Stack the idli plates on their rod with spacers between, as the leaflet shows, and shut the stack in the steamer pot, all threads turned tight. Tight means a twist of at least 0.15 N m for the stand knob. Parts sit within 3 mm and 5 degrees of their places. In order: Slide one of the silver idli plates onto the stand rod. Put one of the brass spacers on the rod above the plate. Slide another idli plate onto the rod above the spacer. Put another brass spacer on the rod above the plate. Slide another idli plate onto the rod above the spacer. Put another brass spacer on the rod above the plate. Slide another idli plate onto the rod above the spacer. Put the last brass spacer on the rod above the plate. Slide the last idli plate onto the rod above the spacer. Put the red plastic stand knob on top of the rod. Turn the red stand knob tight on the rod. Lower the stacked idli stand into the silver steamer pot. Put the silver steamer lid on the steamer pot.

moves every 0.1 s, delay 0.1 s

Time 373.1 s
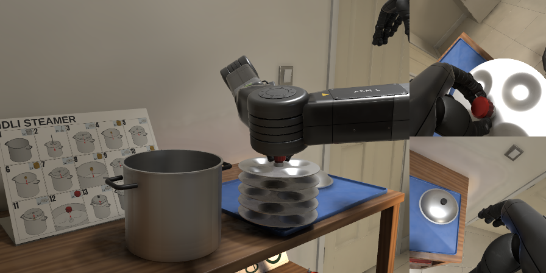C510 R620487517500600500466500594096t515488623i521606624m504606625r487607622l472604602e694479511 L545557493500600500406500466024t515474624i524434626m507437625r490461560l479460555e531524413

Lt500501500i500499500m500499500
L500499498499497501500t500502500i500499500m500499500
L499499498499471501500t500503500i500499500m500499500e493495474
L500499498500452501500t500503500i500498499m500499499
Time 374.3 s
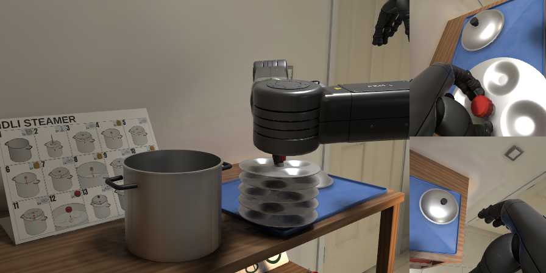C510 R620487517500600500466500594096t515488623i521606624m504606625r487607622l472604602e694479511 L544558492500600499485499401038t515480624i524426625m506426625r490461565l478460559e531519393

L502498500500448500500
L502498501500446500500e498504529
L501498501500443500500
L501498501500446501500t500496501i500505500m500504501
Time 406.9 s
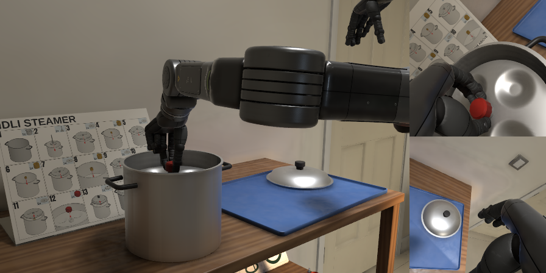C510 R604487525500600500465500594096t515488623i521606624m504606625r487607622l472604602e679479520 L482557467500600500544500410023t514473624i524435625m507435625r490457556l478458551e525508375

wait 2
L502499501
L502495501t504466486i497517494
L502492501
L502490501
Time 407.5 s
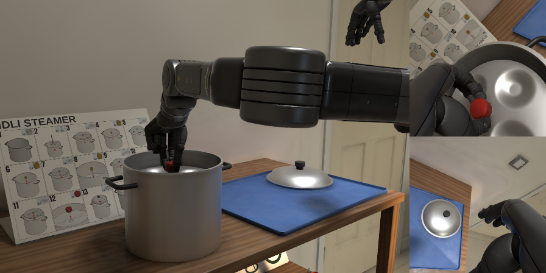C510 R604487525500600500466500594096t515488623i521606624m504606625r487607622l472604602e679479520 L482557467500600499544500410023t514473624i523435625m507435625r490457556l478458551e525508375

L502490501
L503490501501499500500
L503491501501498500500
L503493500500498500500
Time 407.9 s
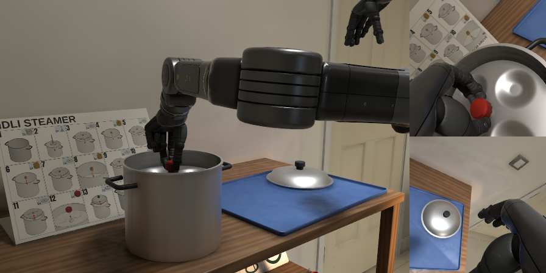C510 R604487526501600500466500594096t515488623i521606624m504606625r487607622l472604602e679479520 L482557468500600499544499410024t514473624i523435625m507434625r490457556l478458551e525508375

L502495500
L502497499
L501497499
hold
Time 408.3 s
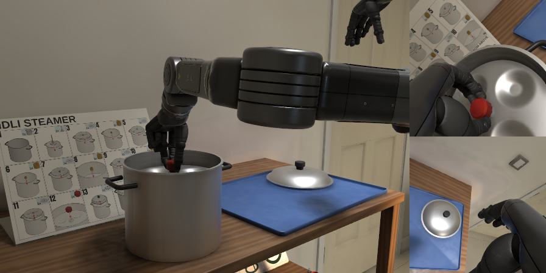C510 R604487526500600500466500594096t515488623i521606624m504606625r487607622l472604602e679479520 L483557468501600499546499411024t514473624i523435625m507434625r490457556l478458551e525508375

L502495499
L502496499
hold
hold
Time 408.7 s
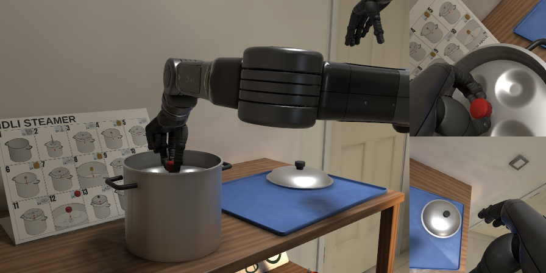C510 R604487526500600500466500594096t515488623i521606624m504606625r487607622l472604602e679479520 L483557468500600499546499411024t514473624i523435625m507434625r490457556l478458551e525508375

L502497500
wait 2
L501498500
L501498500
L501499500
L501501500
L501503500
hold
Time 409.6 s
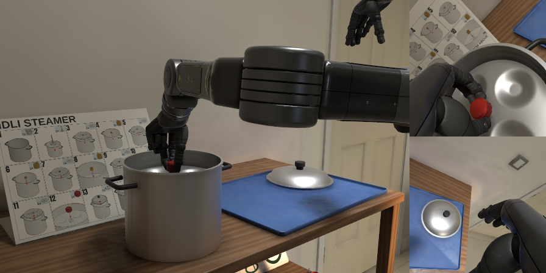C510 R604487525500600500465500594096t515488623i521606624m504606625r487607622l472604602e679479520 L483557468500600500546500411024t514473624i523435625m507435625r490457556l478458551e525508375

hold
hold
L500495501500500500500
hold
hold
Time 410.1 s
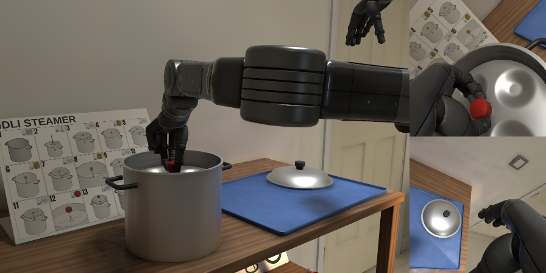C510 R604487525500600500466500594096t515488623i521606624m504606625r487607622l472604602e679479520 L483557468500600500546500411024t514473624i523435625m507435625r490457556l478458551e525508375

hold
hold
L502497500
L501494500
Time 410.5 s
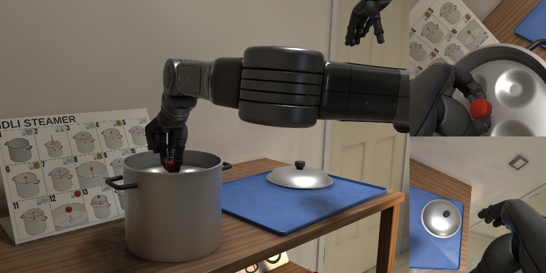C510 R604487526500600500466500594096t515488623i521606624m504606625r487607622l472604602e679479520 L483557468500600500546500411024t514473624i523435625m507435625r490457556l478458551e525508375

L501494500t505466486i498518494
hold
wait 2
L502494500
hold
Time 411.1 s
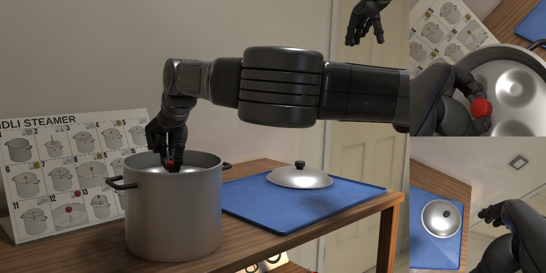C510 R604487526501600500465500594096t515488623i521606624m504606625r487607622l472604602e679479520 L482557468500600500546500411023t515473624i525435626m507435625r490457556l478458551e525508375

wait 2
L502498499t503473490i497515495m499512495
Lt501489497i499506498m500505498
L502498499t500501500i500499500m500499500
Lt500501500
Lt500501500i500498500m500498500
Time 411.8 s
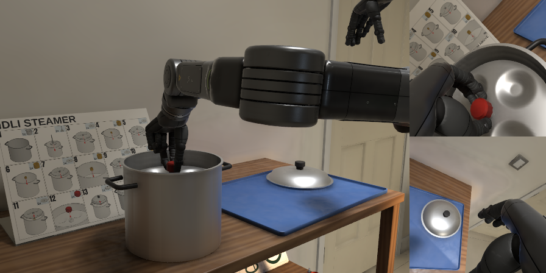C510 R604487526500600500466500594096t515488623i521606624m504606625r487607622l472604602e679479520 L483557468500600500546500411026t515475625i525434625m507434625r490457556l478458551e525508375

Lt500501500i500497500m500498500
Lt500504500i500495500m500495500r500501501l500500501
Lt500506499i499493500m500493500r500502504
Lt500504500r500501503l501502505
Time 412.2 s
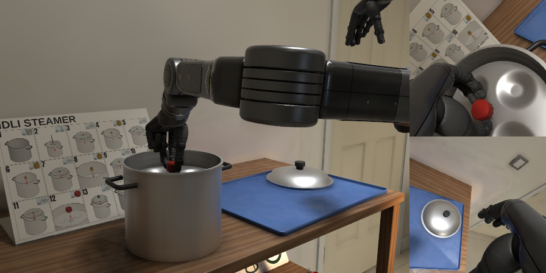C510 R604487526500600500466500594096t515488623i521606624m504606625r487607622l472604602e679479520 L483557468500600500546500411032t515478625i525431626m507431625r490457556l478458551e525508375

Lt500501500r500501506l500501503
Lt500501500i500498500m499498500r500501505l501503504
Li500498500m499498500r500500504l501502503
L502497500i500498500r500500502
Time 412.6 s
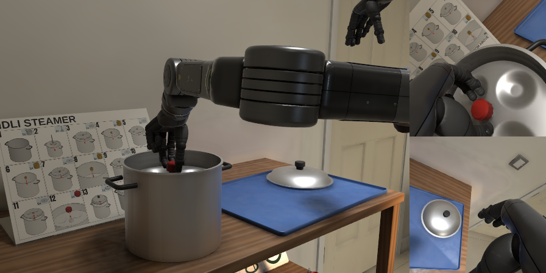C510 R604487526500600500466500594096t515488623i521606624m504606625r487607622l472604602e679479520 L483557468500600500546500411042t515482624i524425626m507425625r490459563l478460556e525508375

L502486500m500499500r500500502
L501474500l500499501
L501472500
L501478500r500500501l500499501
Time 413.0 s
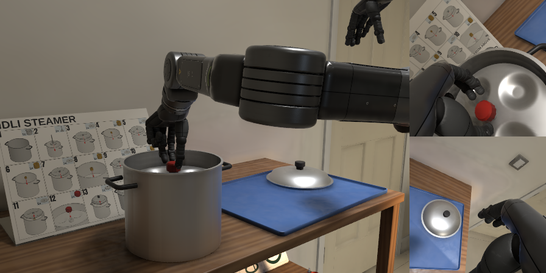C510 R604487526500600500465500594096t515488623i521606624m504606625r487607622l472604602e679479520 L483552468500600500546500411044t514483624i524423626m506423625r490460565l479462558e525508375

L502488500l500500501
hold
L501499501499500500500
hold
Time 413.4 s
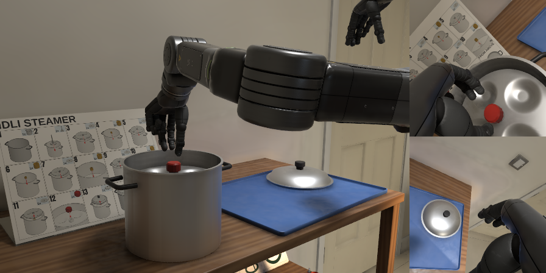C510 R604487526500600500466500594096t515488623i521606624m504606625r487607622l472604602e679479520 L483547468500600500546500411044t514483624i524423626m506423625r490460566l479461559e525508375

hold
hold
hold
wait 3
L505498505t501503500i500497500m500497500
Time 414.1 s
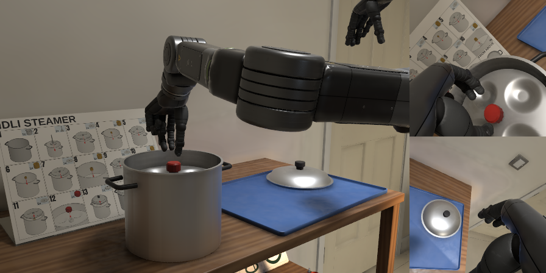C510 R604487525500600500465500594096t515488623i521606624m504606625r487607622l472604602e679479520 L483547468500600499546499411044t514483624i524423626m506423625r490460566l479461559e524508376

L510496512
L520493523500502500500i500498500
L528490532500503500500t500501500
L535489540500503500500
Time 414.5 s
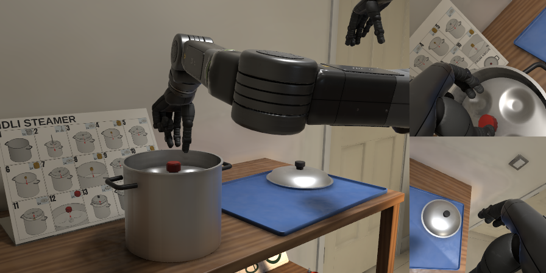C510 R604487525500600500466500594096t515488623i521606624m504606625r487607622l472604602e679479520 L487546474500600499544499410050t515485624i524421626m506421625r490460566l479461559e523509378

L537490543500503500500
L539492544500503500500
L539495544500504500500
L540499545500504500500
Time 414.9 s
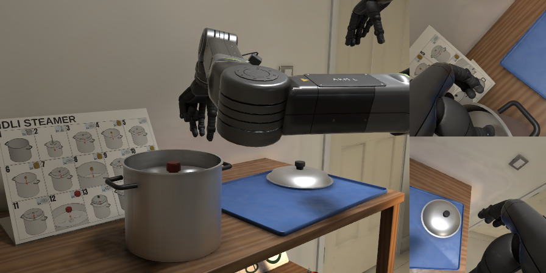C510 R604487526500600500466500594096t515488623i521606624m504606625r487607622l472604602e679479520 L501543491501600499541499409050t515485624i524421626m506420625r490460566l479461559e518515392

L540502545500504501500
L539506545501503501500e499512547
L539510544501503500500e501510544
L538513543500503500500
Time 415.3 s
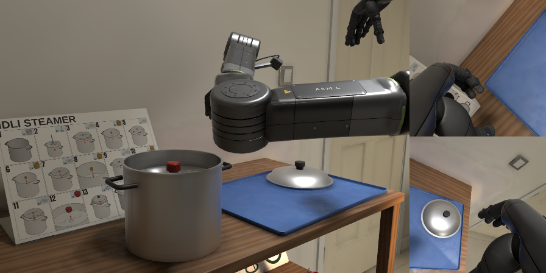C510 R604487526500600500465500594096t515488623i521606624m504606625r487607622l472604602e679479520 L516544509500600499536499407050t515485624i524421626m506420625r490460566l479461559e516522411

L538514542500503500500
L539514543501504500500
L538515542501503500500
L538515542500503500500
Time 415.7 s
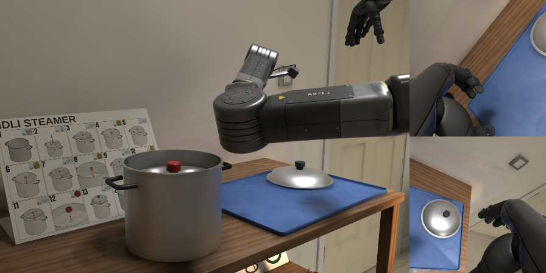C510 R604487526500600500466500594096t515488623i521606624m504606625r487607622l472604602e679479520 L530550527500600499532499405050t515485624i524421626m506420625r490460566l479461559e518526429

L538515542500503501500
L538515543501504501500
L538515543501504500500e523506541
L538514542501503500500e526504541
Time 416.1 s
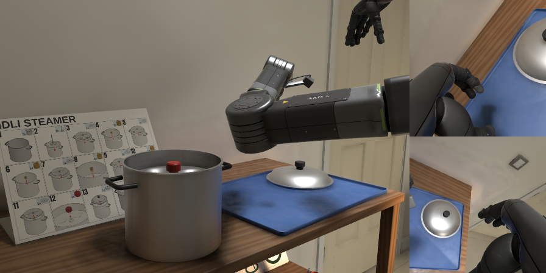C510 R604487526500600500466500594096t515488623i521606624m504606625r487607622l472604602e679479520 L544557544500600499527499404050t515485624i524421626m506420625r490460566l479461559e525530447

L538514542501503500500e529504540
L538515542501503501500e532505539
L538515543501503500500e535503538
L538515543501503500500
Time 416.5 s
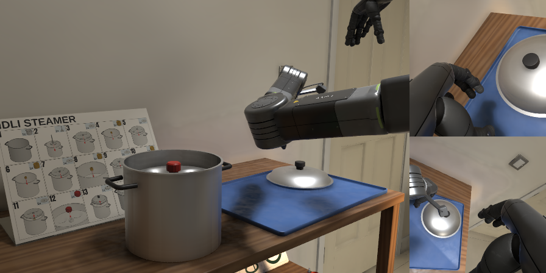C510 R604487526500600500466500594096t515488623i521606624m504606625r487607622l472604602e679479520 L559563561500600499523499403050t515485624i524421626m506420625r490460566l479461559e536532463

L537514542501503500500
L536513540501503501500
L532512536501503501500
L524508527
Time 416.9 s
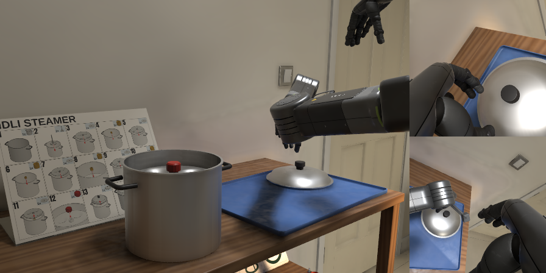C510 R604487526500600500466500594096t515488623i521606624m504606625r487607622l472604602e678479520 L573569578500600499519499402050t515485624i524421626m506420625r490460566l479461559e552532478

L515505516501501500500
L507501507
hold
hold
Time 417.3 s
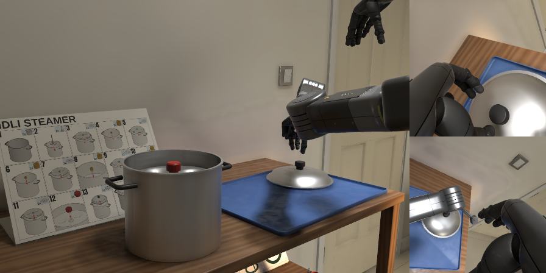C510 R605487526500600500466500594096t515488623i521606624m504606625r487607622l472604602e678479520 L578572584500600499518499402050t515485624i524421626m506420625r490460566l479461559e562531484

hold
hold
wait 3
L500499498
hold
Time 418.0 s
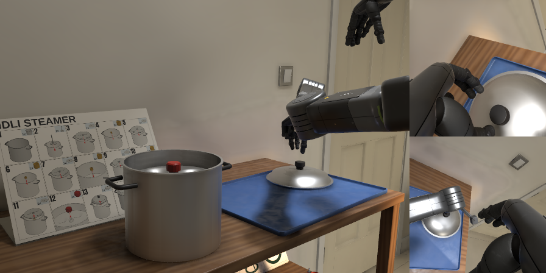C510 R604487526500600500466500594096t515488623i521606624m504606625r487607622l472604602e678479520 L578572584500600500518500402050t515485624i524421626m506420625r490460566l479461559e562531484

hold
hold
L502503499
L503508499
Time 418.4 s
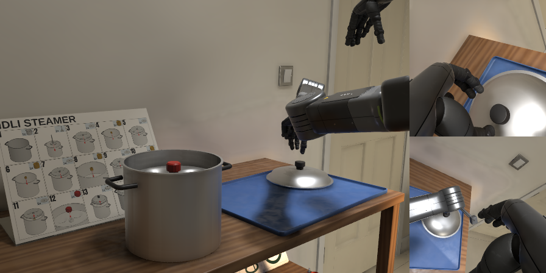C510 R604487526500600500466500594096t515488623i521606624m504606625r487607622l472604602e678479520 L578572584500600500518500402050t515485624i524421626m506420625r490460566l479461559e562531484

L504516498
L504520498
L503521498
L502517499
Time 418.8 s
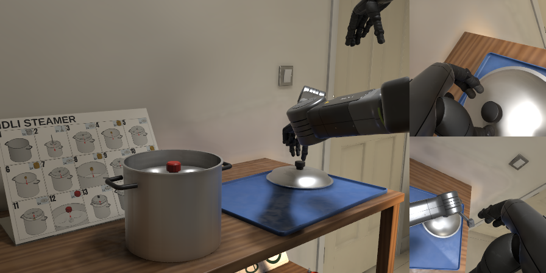C510 R604487526500600500466500594096t515488623i521606624m504606625r487607622l472604602e678479520 L579579584500600500518500402050t515485624i524421626m506420625r490460566l479461559e563534484

L501514498
L501510498
L501505499
hold
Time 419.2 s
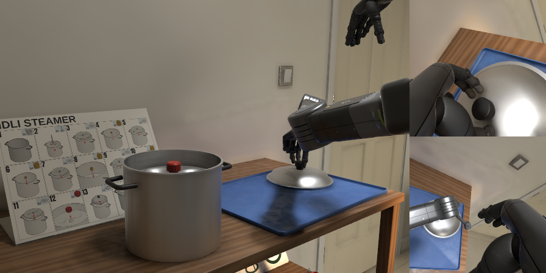C510 R604487526500600500466500594096t515488623i521606624m504606625r487607622l472604602e678479520 L579584584500600500518500402050t515485624i524421626m506420625r490460566l479461559e563537483

hold
Lt500497500i500503500m500503500
Lt500491500i500509500m500508500
Lt500488500i500512500m500512500
Lt500489500i500511500m500512500
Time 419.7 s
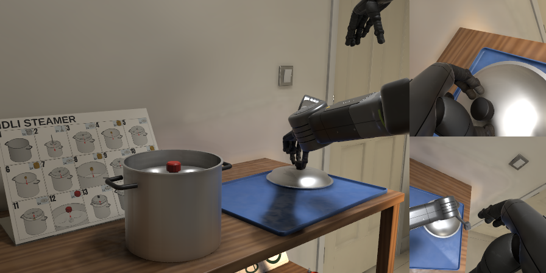C510 R604487526500600500466500594096t515488623i521606624m504606625r487607622l472604602e678479520 L579584584500600500518500402043t515482624i524424626m506424625r490460566l479461559e564538483

Lt500497500m500505500
L500499499t500497499i499503499m500501499
Lt501486496i499507497m500505497r500500498l500499498
Lt502475492i498512496m500510495r500500497l501500497
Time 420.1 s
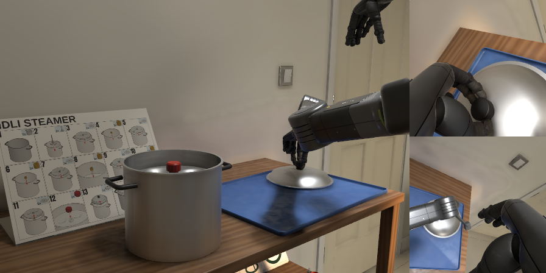C510 R605487526500600500466500594096t515488623i521606624m504606625r487607622l472604602e678479520 L579584584500600500518500402028t515476624i524433626m506433625r490460566l479461559e564538483

L500498499t502473491i498514496m500511496l501500497
L500494499t502473491i498515496m499512496r500500497l501499497
L500488499r500500497l501500498
L498480496r500500497l500500498
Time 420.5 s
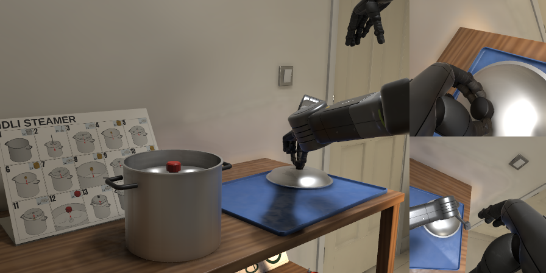C510 R604487526500600500466500594096t515488623i521606624m504606625r487607622l472604602e678479520 L579584584500600499518500402026t515474624i524433625m506434625r490460562l479460555e564538483

L495474491r500500497l500500498e485489496
L488471480
L480471471r500499497l500499498
L474471464
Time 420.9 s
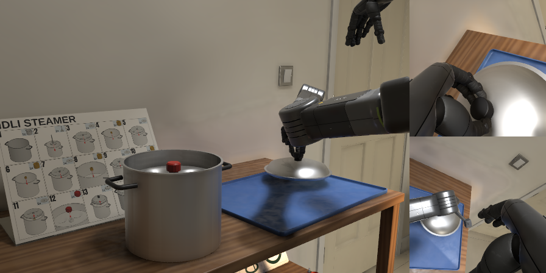C510 R605487526500600500466500594096t515488623i521606624m504606625r487607622l472604602e678479520 L576575579500600500518500402025t515474624i524434625m505434625r491460559l479460553e557534481

L471469460
L471468459r499499499l500499499
L471468459
L472469459e467489467
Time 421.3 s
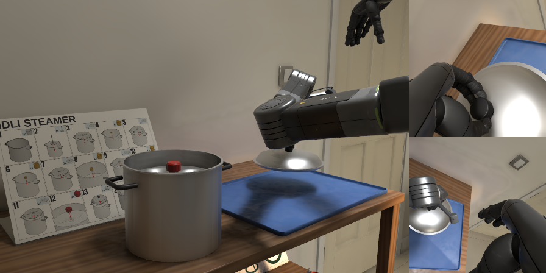C510 R604487526500600500465500594096t515488623i521606624m504606625r487607622l472604602e678479520 L564563564500600500518500402025t515474624i524434625m505434625r490458557l479459551e542533469

L472468459r500499499
L471467459
L471467459
L471468459
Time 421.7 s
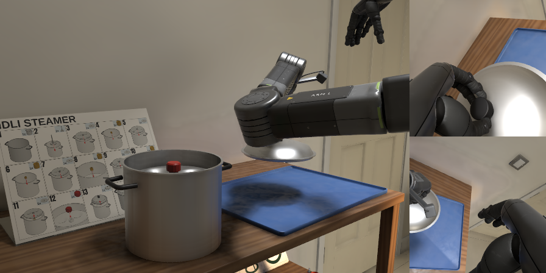C510 R604487526500600500465500594096t515488623i521606624m504606625r487607622l472604602e678479520 L553552548500600500518500402025t515474624i524434625m505434625r490457556l478459551e530529456

L471468459
L471468459
L471467459
L471468459
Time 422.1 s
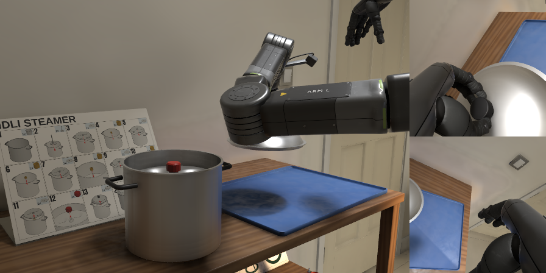C510 R604487526500600500465500594096t515488623i521606624m504606625r487607622l472604602e679479520 L542540532500600500518500402025t515474624i524434625m505434625r490457556l478459551e522525442

L471470458
L470474457e489487458
L469477456
L468481455
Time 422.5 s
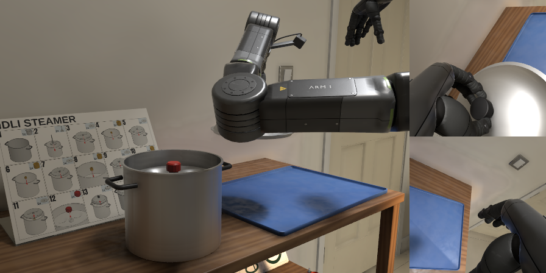C510 R604487526500600500465500594096t515488623i521606624m504606625r487607622l472604602e679479520 L530530515500600500518500402025t515474624i524434625m505434625r490457556l478459551e517520427

L467484454
L467490454
L467493453
L468496453
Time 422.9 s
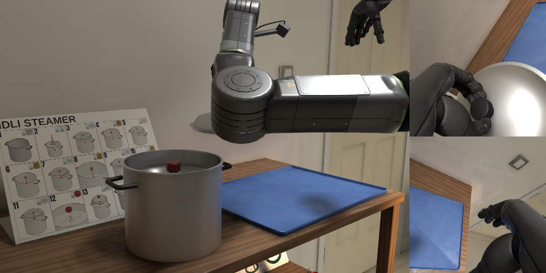C510 R604487526500600500465500594096t515488623i521606624m504606625r487607622l472604602e679479520 L516525497500600500518500402025t515474624i524434625m505434625r490457556l478459551e516517408

L467496453
L467497453
L467497453
L467498453
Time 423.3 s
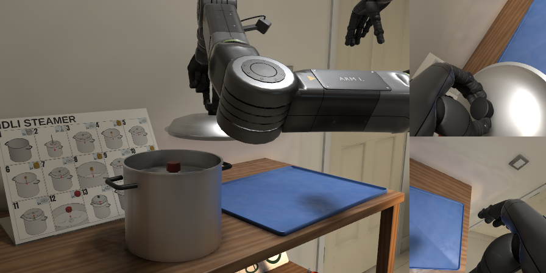C510 R604487526500600500465500594096t515488623i521606624m504606625r487607622l472604602e679479520 L503525478500600500518500402025t515474624i524434625m505434625r490457556l478459551e519513389

L467498454
L467498454e513492472
L467498454e512497476
L467498454
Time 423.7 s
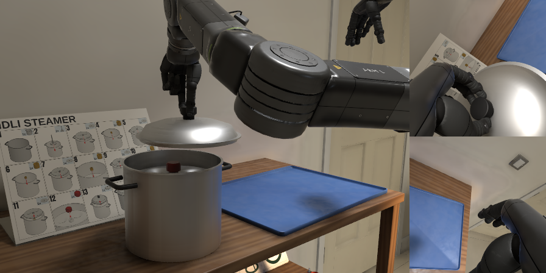C510 R604487525500600500465500594096t515488623i521606624m504606625r487607622l472604602e679479520 L490525459500600500518500402025t515474624i524434625m505434625r490457556l478459551e525509375

L469498456
L473498462
L479498469
L486498479t504474491i497515495
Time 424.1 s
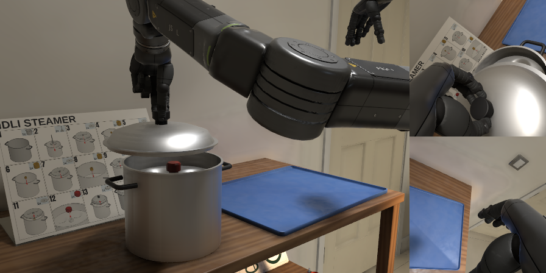C510 R604487525500600500465500594096t515488623i521606624m504606625r487607622l472604602e679479520 L478525443500600500518500402025t515474624i524434625m505434625r490457556l478459551e528508369

L492498487
L497498495
hold
hold
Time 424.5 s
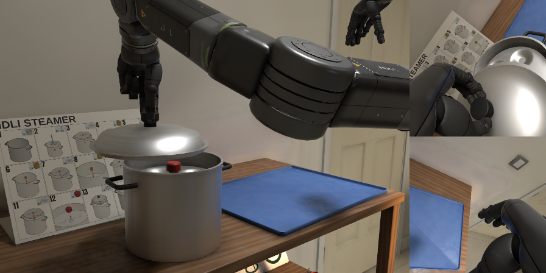C510 R604487525500600500465500594096t515488623i521606624m504606625r487607622l472604602e679479520 L475525438500600500518500402025t516474624i523434625m505434625r490457556l478459551e529508367

hold
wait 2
L502498502
hold
Lt502474491m501511496
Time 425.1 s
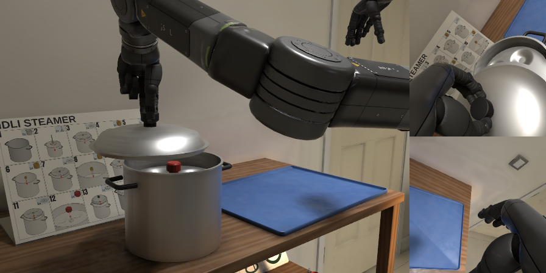C510 R604487525500600500466500594096t515488623i521606624m504606625r487607622l472604602e679479520 L475525438500600500518500402025t516474624i523434625m505434625r490457556l478459551e529508368

hold
hold
L503499505
L504500511
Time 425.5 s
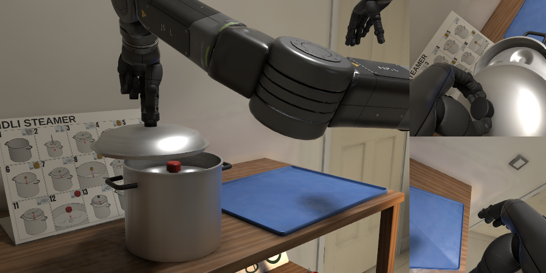C510 R604487525500600500466500594096t515488623i521606624m504606625r487607622l472604602e679479520 L475525438500600500518500402025t515474624i524434625m506434625r490457556l478459551e529508368

L507502521
L509504529499500500500
L512506538
L514507544499500500500
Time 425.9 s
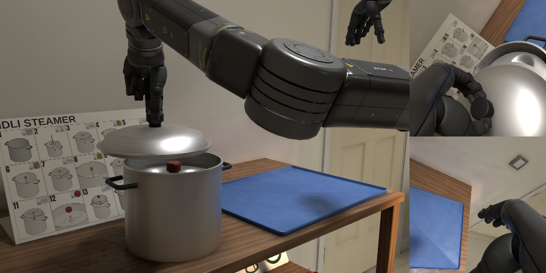C510 R604487525500600500465500594096t515488623i521606624m504606625r487607622l472604602e679479520 L477527445500600499518499402025t515474624i524434625m506434625r490457556l478459551e527508371

L514507545499500500500
L513508541499500500500
L510511530499500501500
L507513519
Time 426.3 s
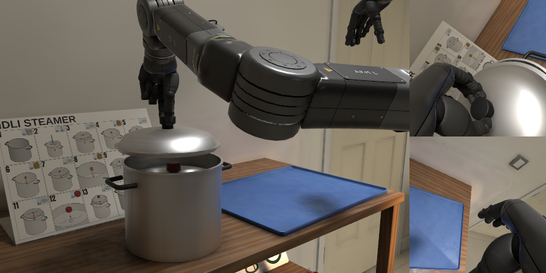C510 R604487526500600500466500594096t515488623i521606624m504606625r487607622l472604602e679479520 L481530462501600498518497402025t515474624i524434625m506434625r490457556l478459551e522510380

L504515508500500500500
L503515503
L502510501
L503504503
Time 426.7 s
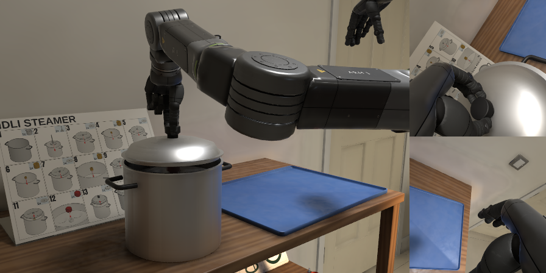C510 R604487526500600500466500594096t515488623i521606624m504606625r487607622l472604602e679479520 L482537467500600497518497402025t515474624i524434625m506434625r490457556l478459551e522511381

L502500504
L502500504501500500500
L502501501502500500500
L502502499503500499500
